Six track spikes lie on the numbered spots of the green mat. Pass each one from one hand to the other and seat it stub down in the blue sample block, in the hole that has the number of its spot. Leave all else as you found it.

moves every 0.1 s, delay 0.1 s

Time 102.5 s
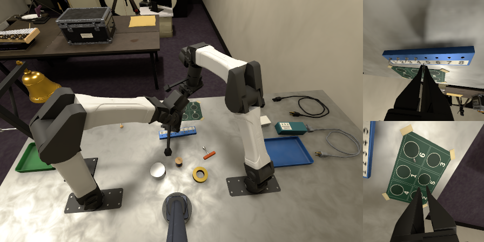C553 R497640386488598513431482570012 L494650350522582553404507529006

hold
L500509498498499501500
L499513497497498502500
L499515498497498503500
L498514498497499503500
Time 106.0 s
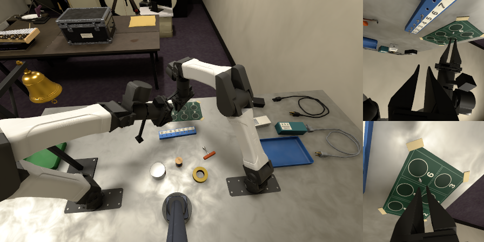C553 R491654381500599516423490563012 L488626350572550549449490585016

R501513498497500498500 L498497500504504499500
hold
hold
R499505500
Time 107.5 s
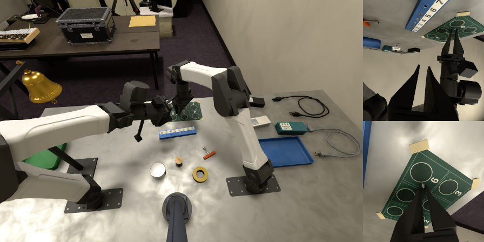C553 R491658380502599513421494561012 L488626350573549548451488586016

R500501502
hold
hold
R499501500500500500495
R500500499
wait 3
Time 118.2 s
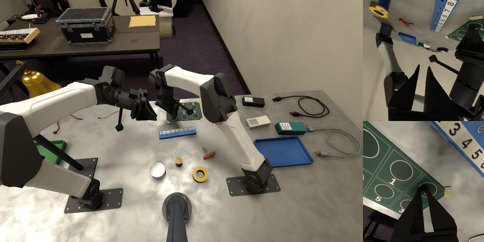C553 R487658376492599511453506412012 L474622346590542504492507599016

R501512497
R501509497498500498500
R501507498499500499500
R501507499
R501507498
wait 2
R500504499499500499494
R499502499500500500500
R499501500
hold
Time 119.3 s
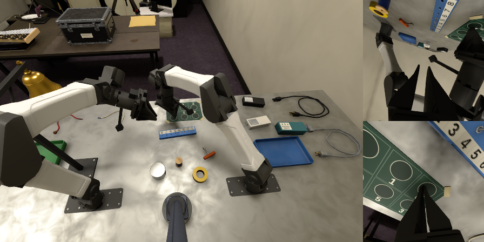C553 R487658375492599510453505412004 L474622346590542504492507599016

hold
R499502500
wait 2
R498491502502500502500
R497479502504500504500
R497464499505497509500
R501451495507495513500
R504440488508491517500
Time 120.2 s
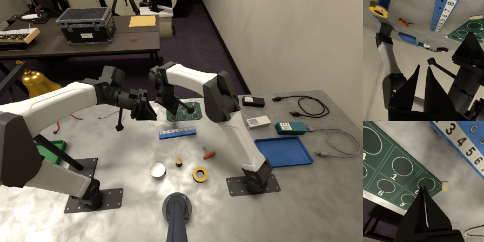C553 R487650375484598514455505411004 L474622346590542504492507599016

R508435484509490519500
R512440478509487521500
R516451472508485521500 L501494501
R521472471506482521500 L508496501503502499500
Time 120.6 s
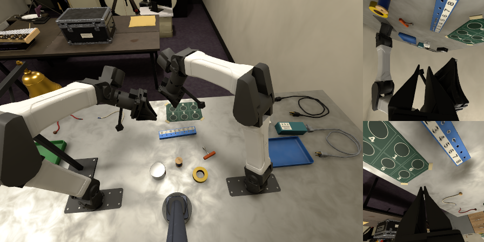C553 R491626366454587520470506405004 L474622346590542504492507599016

R523492473504479522500 L516497503506503499500
R524512478502478522500 L529493506511505497500
R520523481500479521500 L539491508513506495500
R516523485500482520500 L548499513507504490500
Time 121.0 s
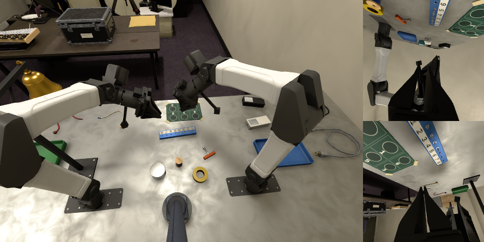C553 R498630359432573507492503400004 L483618348592538504498494600016

R513516488501486517500 L550512517497501487500
R508506492502491512500 L542526514490499489500
R503499494501495508500 L531530507489498492500
R499494496 L520526500
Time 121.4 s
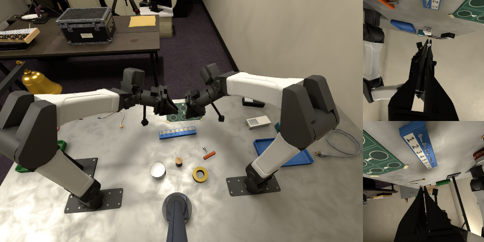C553 R501634356421561498505503400004 L499624355597525504496500600016

R497493497 L514521499496499499500
R498494499 L508516498
L505514499
hold
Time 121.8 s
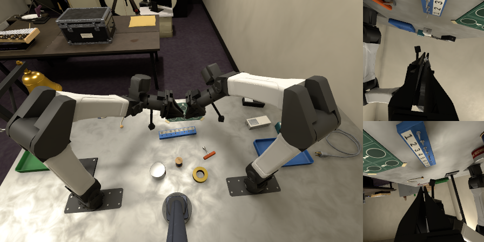C553 R501634356420560497506503400004 L503628355597523504495502600016

hold
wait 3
R498490497501499503500 L501503496499501500500
R497487496501498504500 L501499495499503499500
R497488495501498504500 L501498495
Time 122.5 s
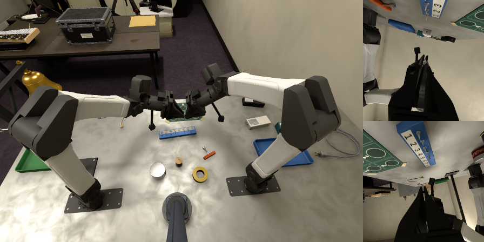C553 R500632355419559497506503400004 L502628355597523503496502600016

hold
L501499497
R499495498
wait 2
R499497498 L501497499500500499500
R498498498500499501500 L501496500
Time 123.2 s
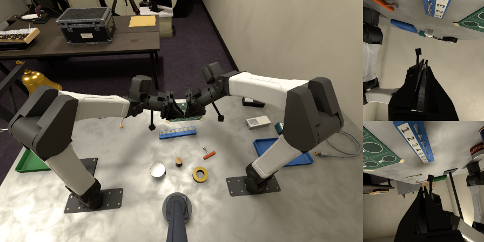C553 R500631355419558496507503400004 L503628354597522502497503600016

hold
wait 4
R498498497498500501500
R498497496
hold
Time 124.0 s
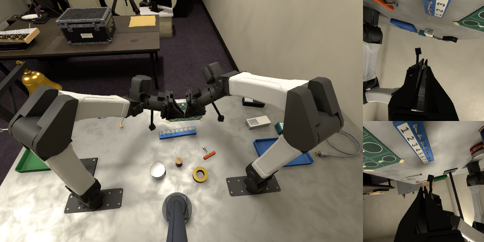C553 R500631355419558496506502400004 L503628354598522502497503600016

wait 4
L501497499500500499491
hold
hold
hold
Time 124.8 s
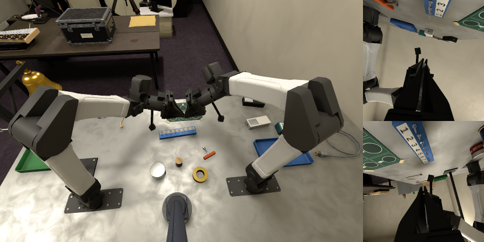C553 R500631355419558496506502400004 L503628354598522503497503600006

hold
L500498499500500499497
hold
hold
R498497497499499501508 L501497499501500500508
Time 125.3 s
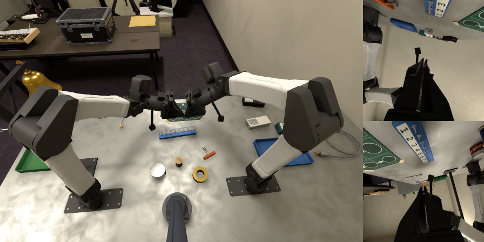C553 R500631355419558496506502400004 L503628354598522503497503600006

hold
hold
L500497500501500499500
hold
hold
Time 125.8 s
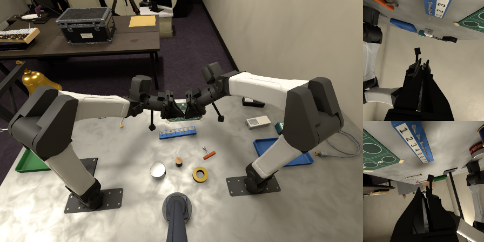C553 R500631354419558496506502400012 L502628355598522503496503600006

hold
R504504499500500500500 L496491501502499500500
R509510500501502499500 L492488503503497502500
R513509496499509494500 L492499496502495508500
R516501495497517490500 L493515490500493515500
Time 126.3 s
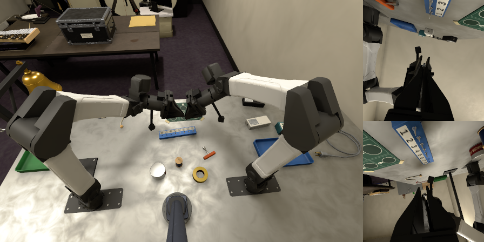C553 R502634354420560498503501400012 L501627354596526505494502600006

R517486499497526489500 L490524489501492520500
R516478500497531490500 L486528488503492522500
R518478496496534491500 L479528489505492523500
R519480494496534492500 L475529489505493523500
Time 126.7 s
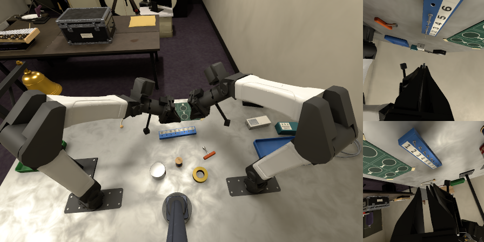C553 R508630354431570519472499404012 L497636351587547514484499599006

R517483495498530494500 L475532490503496522500
R513486497499524497500 L479534491500498519500
R509489498500517498500 L486529494497499513500
R506491499501512499528 L493523496496499507500
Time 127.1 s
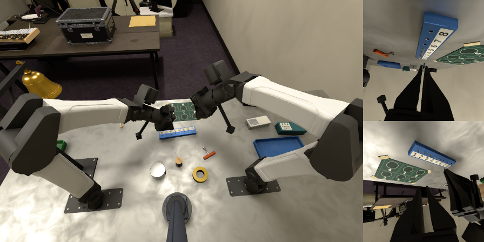C553 R514626352449577539438498422012 L489647348571567521480491598006

R504492499501507500500 L497518496496500504500
R502493499501504501500 L498513497497500503500
hold
hold
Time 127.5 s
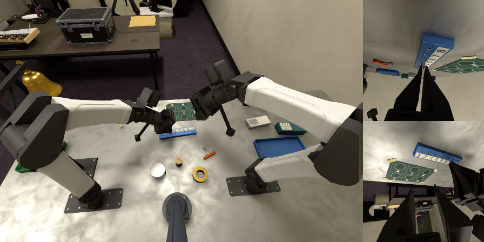C553 R516625351452577542433499426040 L488651348569570519480494598006

R500496499
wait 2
L499508498500503501500
L500510497500506501500
L501512496499506501500
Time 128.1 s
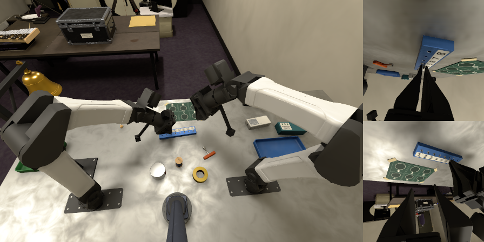C553 R516625351452577542433499426040 L489652348570570517484493598006

L500511496498503502500
L499509496
L498508497
L498506498
L499503498499500501500
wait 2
L500497500501500500500
L501492501502500499500
L501491501502500498500
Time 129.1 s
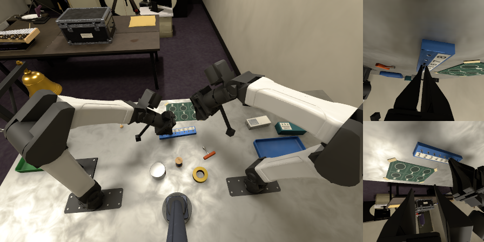C553 R515625351452577542433499426040 L489652348570570516485492599006

hold
hold
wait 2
L499501500499498501500
L498506500497496502500
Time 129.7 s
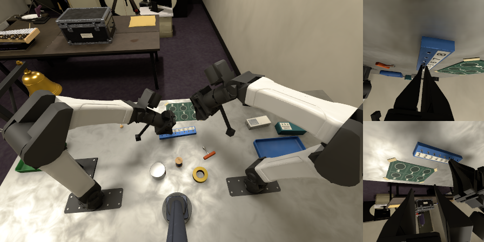C553 R515625351452577542433499426040 L489651348570569516485492599006

L497509500496496502500
L498511499497498502500
L499510499
L498507500
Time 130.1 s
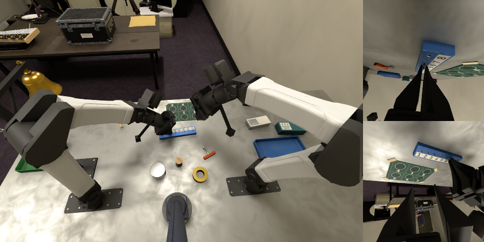C553 R515625351452577542433499426040 L488653348569571517482494598006

L499504499
L499502500
L498501501500499501500
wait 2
L499501501500500500510
L500500500
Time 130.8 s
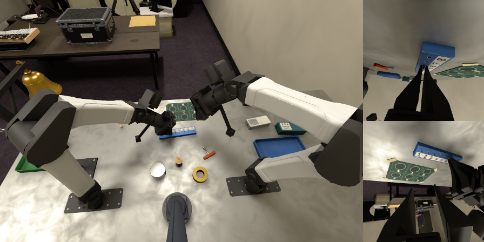C553 R515625351452577542433499426040 L488653348569570517482494598006

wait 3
L500500500
hold
hold
L501490502502500498500
L500479503505500497500
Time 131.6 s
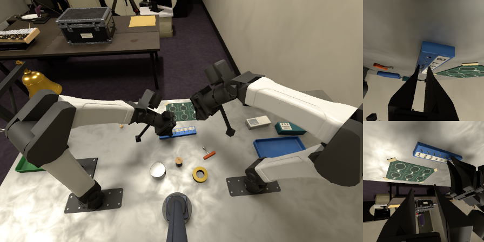C553 R515625351452577542433499426040 L488653348569570517482494598016

L493466500506501496500
L481457495506501496500
L464456486503500499500
L453462477499500502534
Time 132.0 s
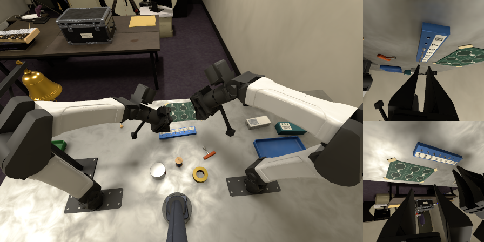C553 R515625351452577542433499426040 L480637346571567522481488597016

L453473472496500503500
L461481473495501502500
L473486479497501501500
L483490485
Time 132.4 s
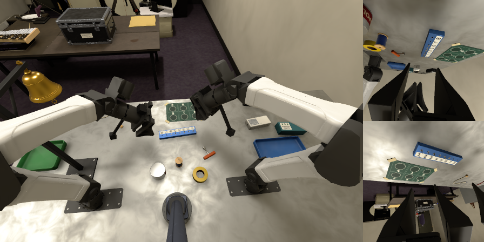C553 R515625351452577542433499426040 L467631337569570518482492598050

L490493491499501500500
L494496495
hold
L499496499501500499500
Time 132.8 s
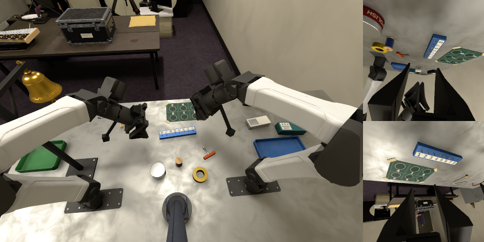C553 R515625351452577542433499426040 L465631336568571517482494598050

hold
hold
hold
hold
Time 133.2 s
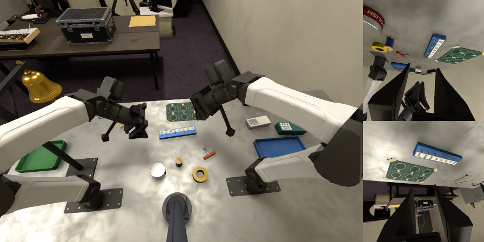C553 R515625351452577542433499426040 L465630336568571517482493598050

hold
hold
hold
hold
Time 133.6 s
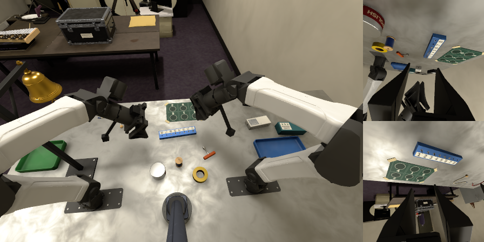C553 R515625351452577542433499426040 L465630336568571517482493598050

hold
hold
hold
hold
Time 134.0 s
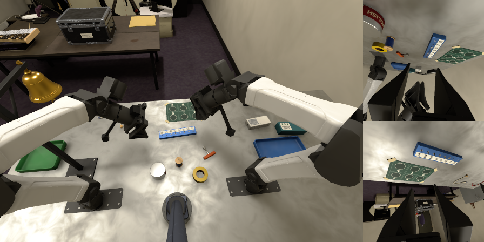C553 R515625351452577542433499426040 L465630336568571517482493598050

done
